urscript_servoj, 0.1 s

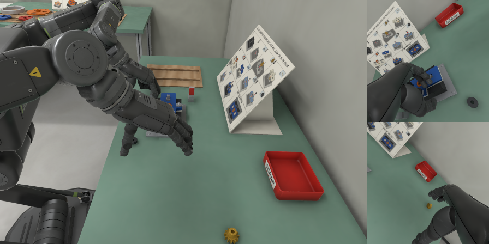R joints 12 118 14 120 101 -60 39, 420 -347 225, 0 0 -100, 100 0 0, 96, tips 15 -12 123, 21 106 124, 4 106 125, -13 107 122, -28 104 102. L joints 114 17 -91 117 68 -88 93, 428 -32 129, 1 1 -100, -99 14 -1, 32, tips 15 -24 124, 23 -71 125, 6 -71 124, -10 -40 65, -21 -39 59. Torso joints 212. Base. Camera 378 -688 557, 22 76 -62, 97 -24 4
servoj([0.2093, 2.0577, 0.2361, 2.1013, 1.7671, -1.0516, 0.6727]) # right
rq_move(0) # right
set_thumb([0.015, -0.012, 0.123]) # right
set_index([0.021, 0.106, 0.124]) # right
set_middle([0.004, 0.106, 0.125]) # right
set_ring([-0.013, 0.107, 0.122]) # right
set_little([-0.028, 0.104, 0.102]) # right
servoj([1.9843, 0.2973, -1.5921, 2.0339, 1.1944, -1.5334, 1.6188]) # left
rq_move(171) # left
set_thumb([0.015, -0.024, 0.124]) # left
set_index([0.023, -0.071, 0.125]) # left
set_middle([0.006, -0.071, 0.124]) # left
set_ring([-0.010, -0.040, 0.065]) # left
set_little([-0.021, -0.039, 0.059]) # left
set_torso([0.212])
set_base([0.000, 0.000, 0.0000])

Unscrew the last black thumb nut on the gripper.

servoj([1.9426, 0.4466, -1.5854, 2.0358, 1.1819, -1.3749, 1.3336]) # left
rq_move(157) # left
set_thumb([0.015, -0.021, 0.124]) # left
set_index([0.023, -0.073, 0.125]) # left
set_middle([0.006, -0.073, 0.125]) # left
set_little([-0.021, -0.039, 0.060]) # left
set_base([0.000, 0.000, 0.0003])
